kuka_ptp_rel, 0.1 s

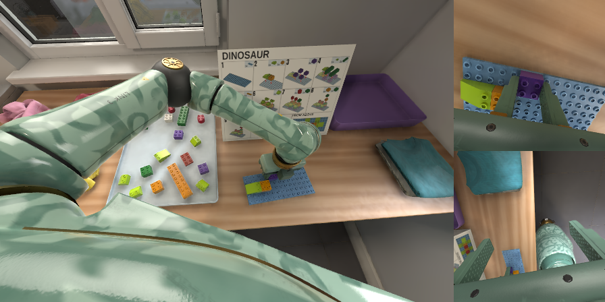R joints 164 77 -126 96 -136 149 -166, 416 -488 356, 0 0 -100, -85 -53 0, 110. L joints 91 0 -103 96 105 -94 -26, 390 -69 27, 0 0 -100, 47 -88 0, 31. Torso joints 232. Base. Camera 174 20 508, 46 15 -87, 31 -95 0

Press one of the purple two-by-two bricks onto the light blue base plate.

R: PTP_REL {A1 -0.12, A2 -0.07, A3 0.04, A4 -0.11, A5 0.09, A6 -0.11, A7 0.03}
L: PTP_REL {A1 -0.47, A2 -0.05, A3 -0.14, A4 -0.45, A5 -0.48, A6 0.24, A7 -0.37}
L: GRIP(0.0)
